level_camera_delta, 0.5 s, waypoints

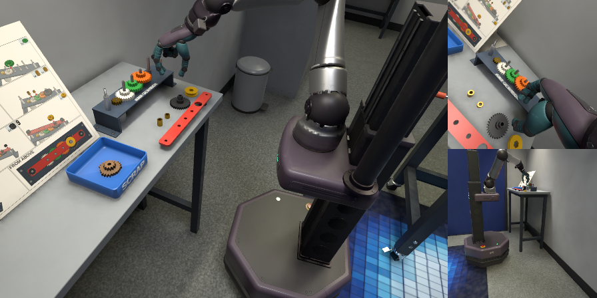R -104 425 767, -1 100 0, -99 -1 12, 39, tips 15 21 124, 24 75 125, 6 75 125, -10 41 66, -21 39 59. Base. Camera 1357, 7 68 73, 99 -10 0

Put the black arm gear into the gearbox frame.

R525552498500508499488t501508498i499492498m500493498r500500497l500501497 B500500500
